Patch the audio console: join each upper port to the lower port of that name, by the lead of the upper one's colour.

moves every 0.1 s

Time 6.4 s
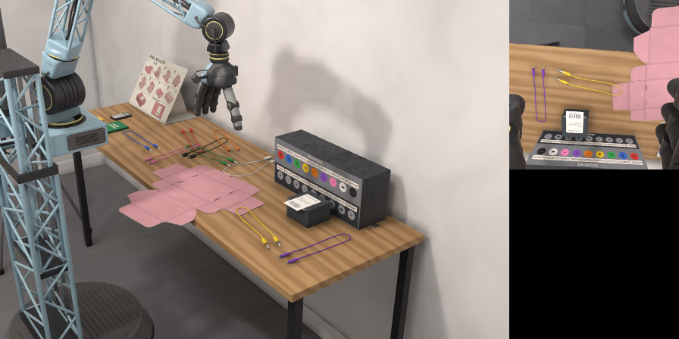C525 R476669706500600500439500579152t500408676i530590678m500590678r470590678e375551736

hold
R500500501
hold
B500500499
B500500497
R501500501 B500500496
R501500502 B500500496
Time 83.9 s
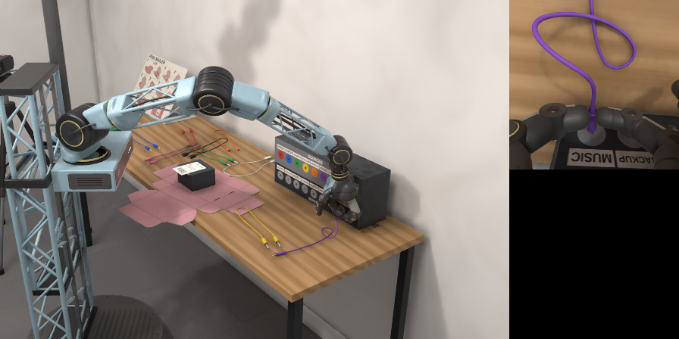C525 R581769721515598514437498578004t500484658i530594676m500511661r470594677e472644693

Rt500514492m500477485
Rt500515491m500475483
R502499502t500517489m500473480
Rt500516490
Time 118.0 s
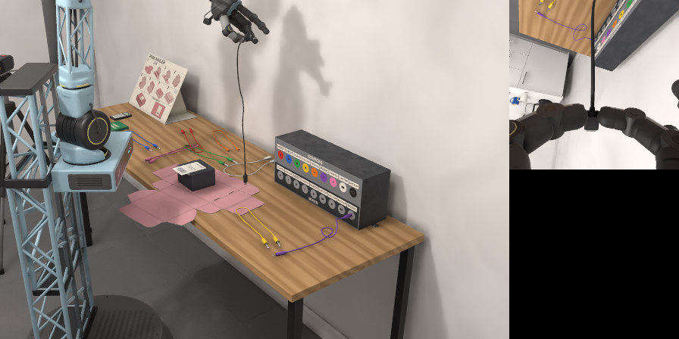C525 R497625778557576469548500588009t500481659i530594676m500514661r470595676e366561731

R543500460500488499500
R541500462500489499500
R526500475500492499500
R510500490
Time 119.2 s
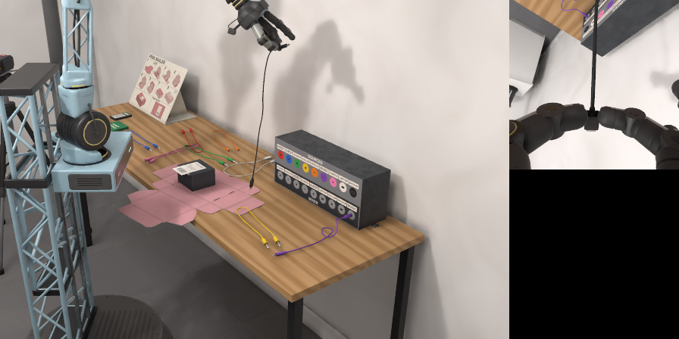C525 R524626754564575484525500597009t500481659i530594676m500514661r470595676e369562730

R541500461500488499500
R540500462500488498500
R539500462500489498500e523503514
R536500465500490498500
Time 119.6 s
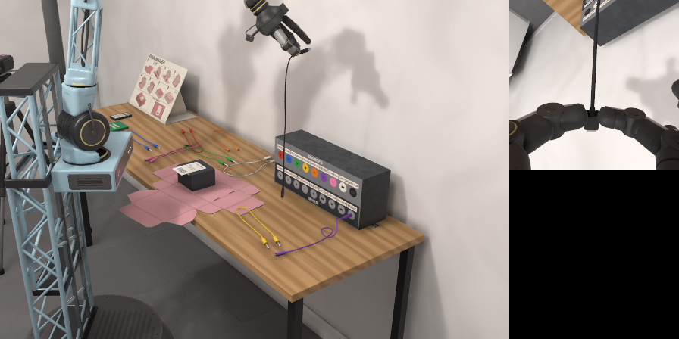C525 R540626739566575494509500600009t500481659i530594676m500514661r470595676e378563735

R534500469500491498500
R532500469500491498500
R531500468500491499500
R531500470500491499500e535510503
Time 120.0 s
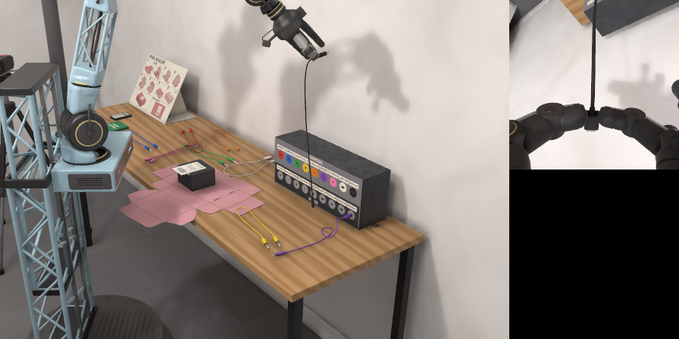C525 R553627727567574502497500600009t500481659i530594676m500514661r470595676e390565738

R532501471500492499500
R531501472500491498500
R532500469500491498500
R533500467501491499500
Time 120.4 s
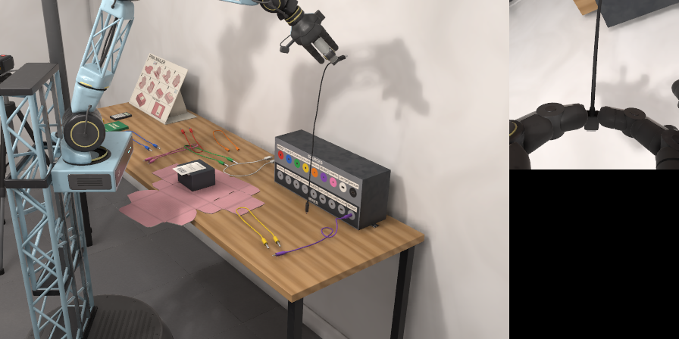C525 R565627717567573510486500599009t500481659i530594676m500514661r470595676e406570737

R533501469501491499500
R530501472500491498500
R526500474500492498500
R523500477500494499500
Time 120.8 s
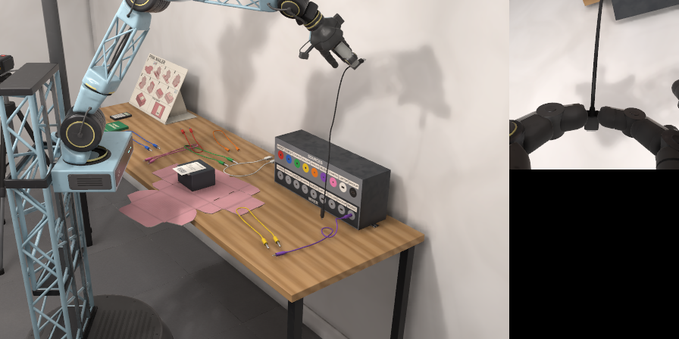C525 R577627705566573518473500596009t500481659i530594676m500514661r470595676e422578730

R521501480500495499500
R518501484500495499500
R514499486501496499500
R512500488500496499500
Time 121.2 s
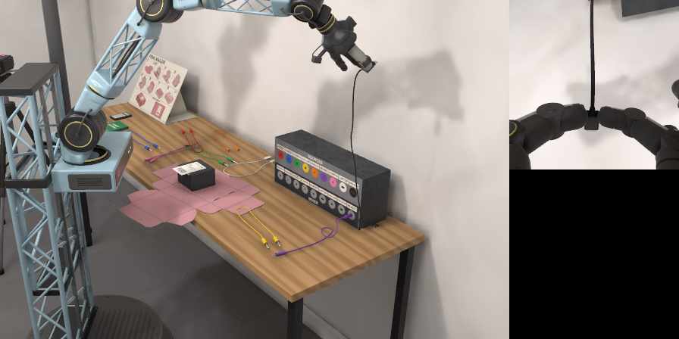C525 R586628697565572524466500594009t500481659i530594676m500514661r470595676e432584723

R510501491
R507500493500498499500
R504499496
hold
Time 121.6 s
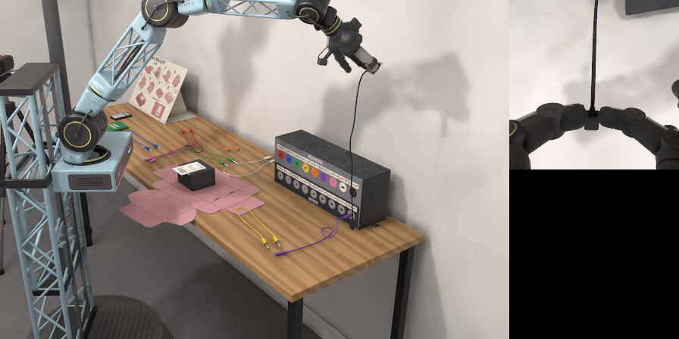C525 R588628694565572525464500593009t500481659i530594676m500514661r470595676e436587720

hold
hold
hold
hold
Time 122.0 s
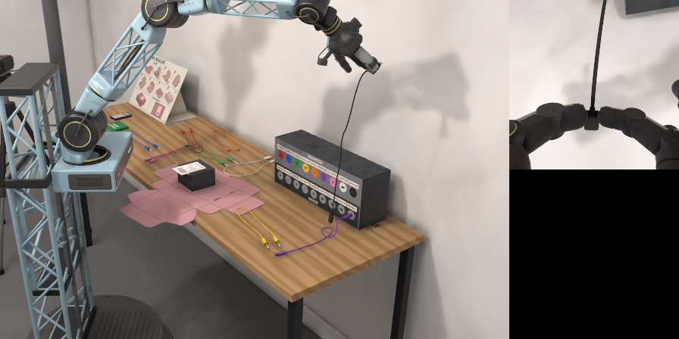C525 R588628695565572525464500593009t500481659i530594676m500514661r470595676e436587720

hold
hold
hold
hold
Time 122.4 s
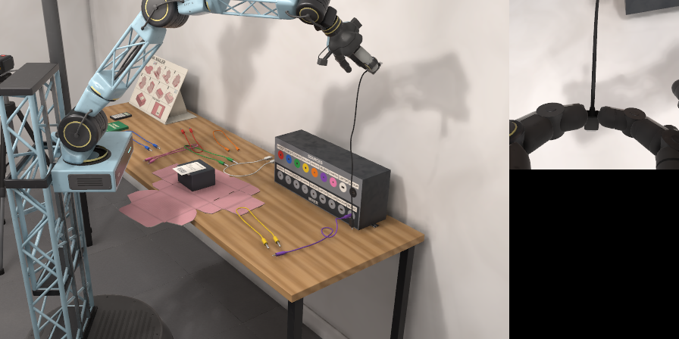C525 R588628695565572525464500593009t500481659i530594676m500514661r470595676e436587720

hold
hold
hold
hold
